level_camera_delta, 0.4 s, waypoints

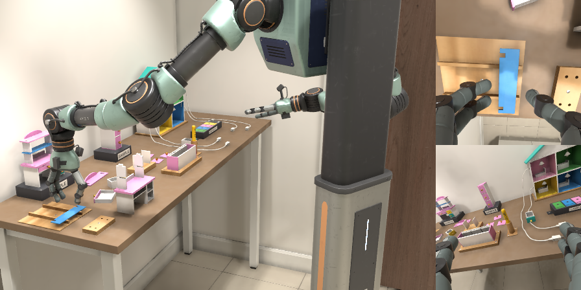R 132 506 1922, -94 26 23, 31 28 91, 126, tips 0 -75 146, 12 74 147, -12 74 147. L -434 615 1394, 0 100 0, 92 0 -39, 44, tips 0 31 146, 12 -30 147, -12 -30 147. Base. Camera 682, 0 31 95, 100 1 0

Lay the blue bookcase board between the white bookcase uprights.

R500500500500500500500 L500546498500499499501t500500500i500500500m500500500 B500500500
